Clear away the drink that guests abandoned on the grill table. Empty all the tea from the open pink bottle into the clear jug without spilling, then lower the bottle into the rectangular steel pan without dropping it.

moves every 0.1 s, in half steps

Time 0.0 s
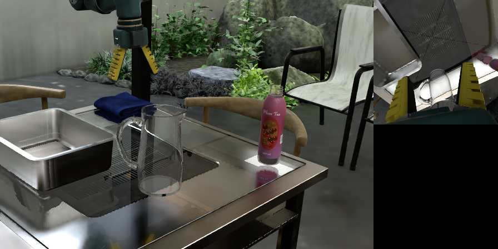C520 R468586575508600498584494554092e424539640

hold
R508498502499506498500
R520496503497516495500
R536494505496528491500
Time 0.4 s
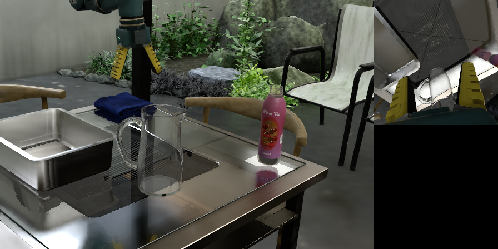C520 R471585576511599496588492546092e424539640

R552492507497542487500
R563490512499554481500
R576486511498562475500
R581486513503568472500
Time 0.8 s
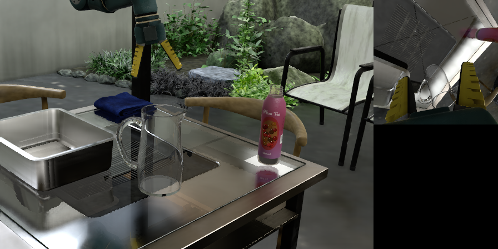C520 R486583578522597487597478506092e425540642

R583486513507568467500
R581486515511566466500
R579486514515566465500
R579484512518564461500
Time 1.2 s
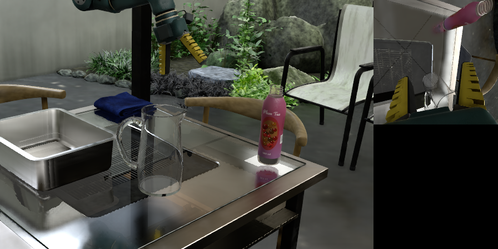C520 R504580581538590480579457456092e426540642

R577486514523562460500
R575488513527560461500
R576486511529558460500
R574484511533556461500
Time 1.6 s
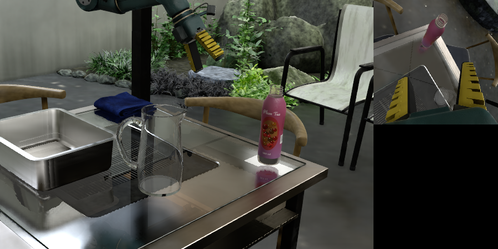C520 R521577584554581477536453419092e429540642

R573486513535554460500
R573486513537552460500
R569488512541550461500
R565488511541544463500
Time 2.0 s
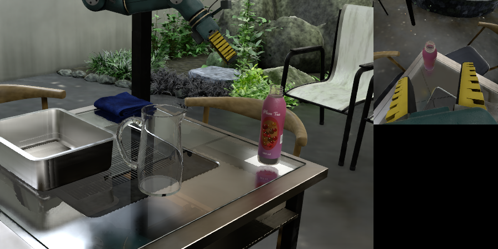C520 R537574587567570475489476403092e434539641

R555490510536536466500
R542492507527528474500
R530494504521520483500
R518496503513510489500
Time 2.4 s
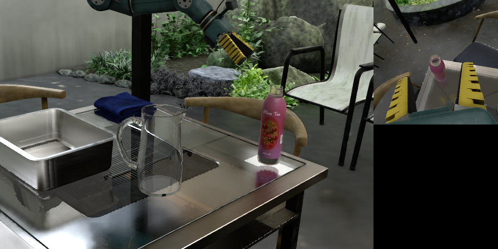C520 R546572588574563475469499405092e438539641

R506500502505504495500
hold
hold
hold
R498504499
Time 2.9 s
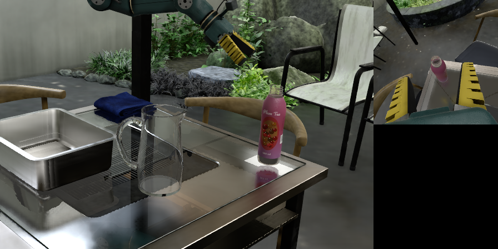C520 R546572589574562475468500405092e438539641

R500512500e500514500
R500526500e500528500
R500536500e500540500
R500544500e500544500
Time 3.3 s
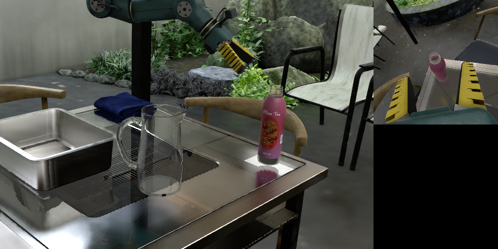C520 R546579589574562475468500405092e438544641

R500554500e500546500
R500552500e500544500
R500544500e500542500
R500540500e500542500
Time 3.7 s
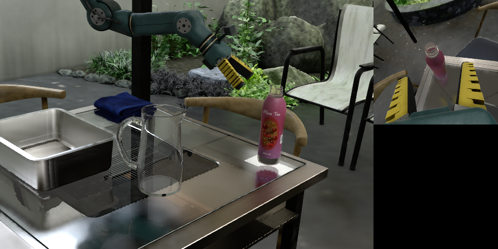C520 R546590589574562475468500405092e438554641

R500544500e500544500
R500544500e500544500
R500544500e500544500
R500544500e500544500
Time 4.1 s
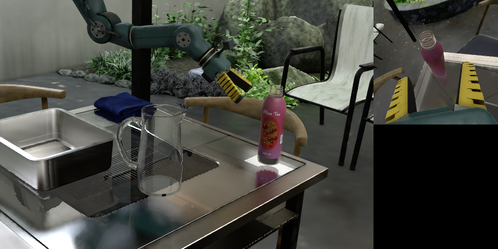C520 R546600589574562475468500405092e438564641

R500542500e500544500
R500540500e500544500
R500542500e500544500
R500540500e500542500
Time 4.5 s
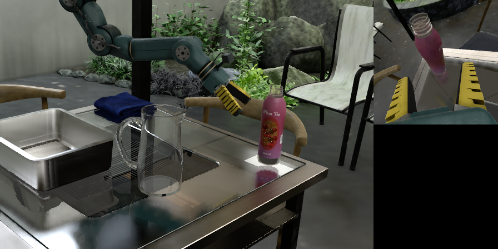C520 R546609589574562475468500405092e438574641

R500530500e500540500
R500514500e500524500
hold
hold
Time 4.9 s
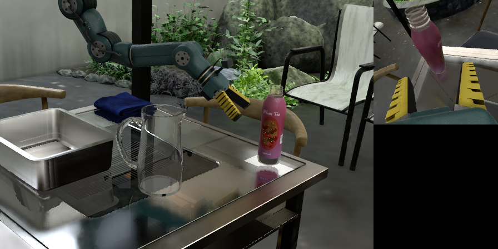C520 R546612589574562475468500405092e438579641

hold
hold
hold
R511506497
R524510494
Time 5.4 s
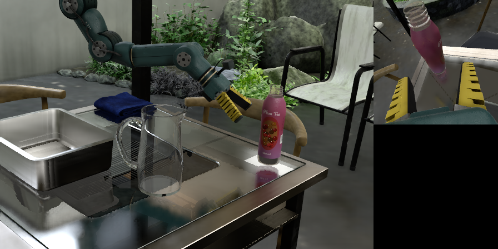C520 R547613588574562475468500405092e439579640

R542512488
R552516483
R559514478
R559514478
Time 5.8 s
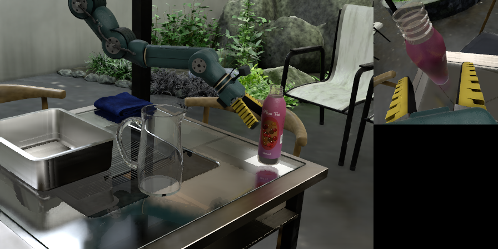C520 R559616584574562475468500405092e450575637

R552510483
R541508486499500502468
R530508489
R520504493
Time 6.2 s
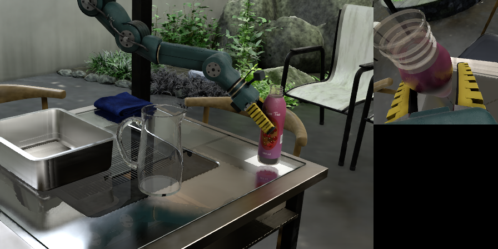C520 R568618581574563475468500405076e461569633

R509502496
R502502499
hold
R500502500
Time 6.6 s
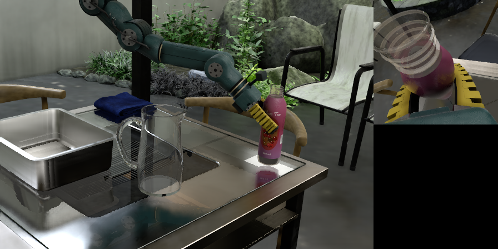C520 R569618581574563475468500405061e463567633

R500502500500500500496
hold
hold
hold
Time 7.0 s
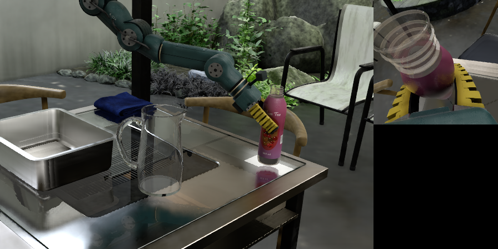C520 R569618581574563475468500405061e463567633

hold
R497488497
R493474494501502498500
R487462486505508495500
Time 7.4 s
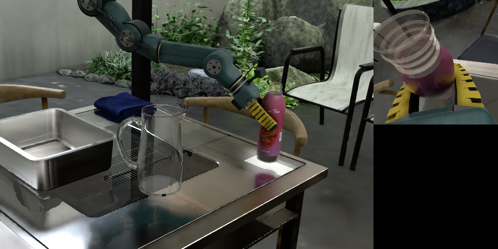C520 R568614580574562474467501406061e461568633

R480460480510514492500
R475468477515520489500
R473476476518524486500
R473480476521524485500
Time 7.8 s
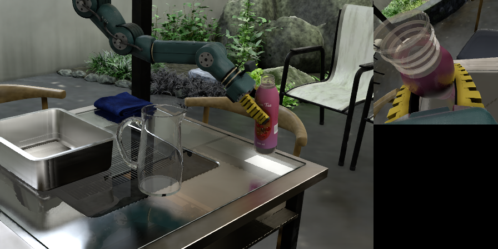C520 R562608575575560470453516413061e456571633

R473482476521524485500
R472482474521526485500
R470482473520526487500
R467480475521526485500
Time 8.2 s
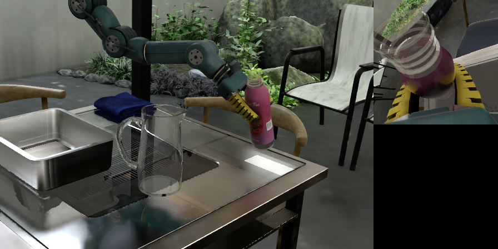C520 R555604570575556465440535428061e451573633

R468478473521526485500
R466480472521524485500
R466476471519524482500
R464476470519526482500
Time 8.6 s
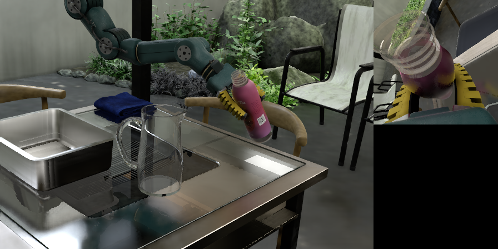C520 R547599563575553459434553447061e446575633

R464474472519526482500
R464472470519524482500
R462474470519524482500
R462474470519524482500
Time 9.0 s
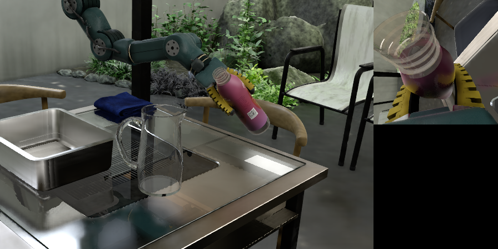C520 R539593557573549453434569469061e442576633

R462470470519524482500
R463472468519524482500
R464474470517524482500
R466478472515522481500
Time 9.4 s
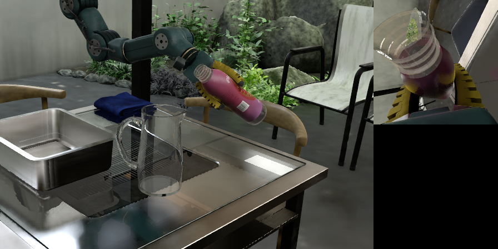C520 R531587550571546446441580491061e439577633

R471482476512518485500
R480486482509512490500
R487490488506508493500
R493496494503506495500
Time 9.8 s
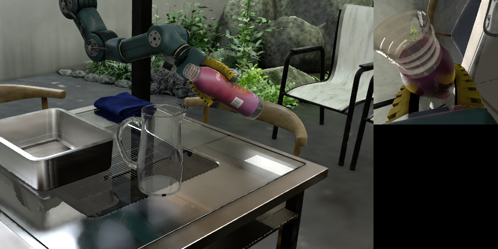C520 R527584547569544443447585501061e437577633

hold
hold
hold
R501502498503502495500
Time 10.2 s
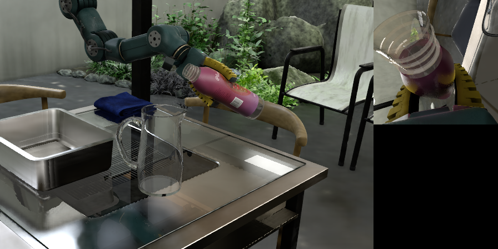C520 R527584546569544443448585502061e437577633

R501504496506504491500
R496508493508506486500
R488510489512510478500
R481514485517512475500
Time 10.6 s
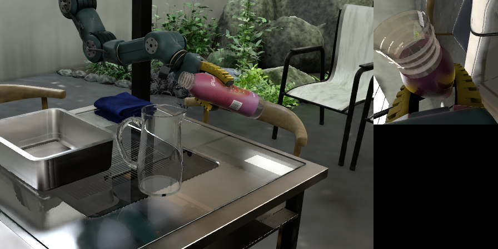C520 R525587545571539442460591512061e436578634

R480512482518512472500
R486504484517512473500
R495498488517512475500
R503494490514510479500
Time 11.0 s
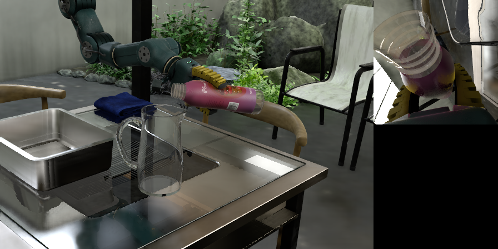C520 R523588541573533440480594527061e434579634

R500494492511508482500
R500494494508506486500
R501494496507504489500
R499494496506504491500
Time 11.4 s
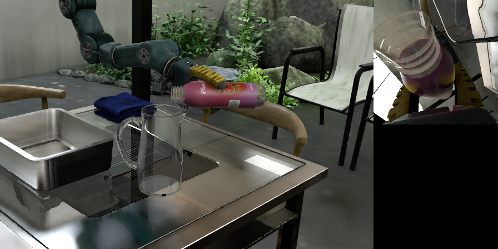C520 R523586540573529439490594534061e434579634

R499494496504504491500
R499496496505504489500
R499496496507504489500
R500494494506504491500
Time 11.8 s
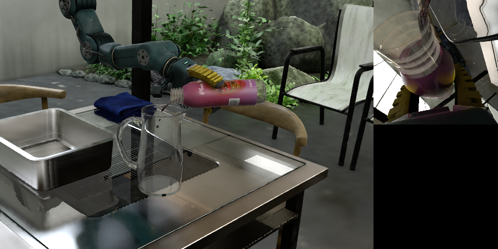C520 R522585539574527438499592538061e434579634

R500494494504504491500
R499494496504502491500
R497494497506502491500
R497492495506504491500
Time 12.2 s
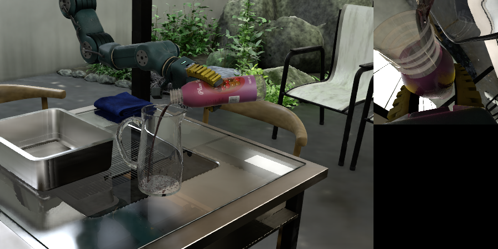C520 R522584538574524437506591542061e434579633

R499494496504504491500
R499494496504504491500
R497494495504504491500
R497494495506504491500
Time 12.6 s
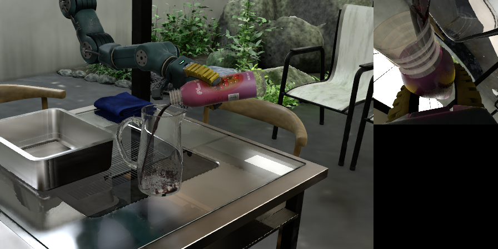C520 R521583537574521436514588545061e434579633

R497494495507504489500
R496490493505504489500
R494490492507504489500
R494490492507504487500
